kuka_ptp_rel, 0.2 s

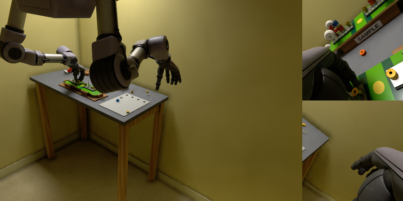R joints -36 29 139 9 -65 24, 306 -329 1006, 0 0 -100, 100 0 0, 96, tips 15 -12 123, 26 105 124, 5 106 125, -16 106 122, -40 102 103. L joints -27 4 108 -12 -46 16, 316 326 847, -3 11 -99, -99 -16 1, 15, tips 15 -33 124, 22 -63 125, 5 -62 125, -12 -41 57, -27 -38 52. Torso joints 764. Base. Camera -499 -775 1348, 76 48 -43, 57 -82 8

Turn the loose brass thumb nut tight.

R: PTP_REL {A1 0.02, A2 -0.12, A3 0.01, A4 -0.02, A5 -0.04, A6 -0.10}
L: PTP_REL {A1 4.19, A2 -5.44, A3 -4.57, A4 -16.38, A5 -9.64, A6 24.93}
L: GRIP(15.8)
L: SET_ring({ring_x -0.1, ring_y 1.2, ring_z 5.5})
L: SET_little({little_x 0.2, little_y 1.7, little_z 5.0})
